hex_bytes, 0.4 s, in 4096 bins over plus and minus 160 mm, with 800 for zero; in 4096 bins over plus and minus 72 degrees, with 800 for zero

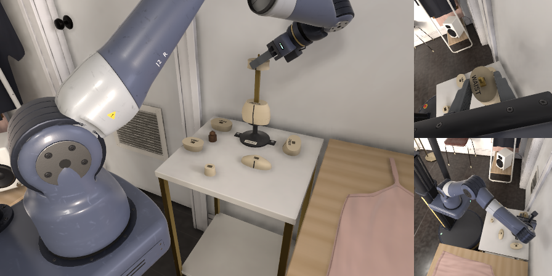R 134 245 776, -65 61 46, 58 -1 82, 41. Base. Camera 507, -3 54 84, 100 5 0

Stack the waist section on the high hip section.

4EC7F5A62800800800A95800800800
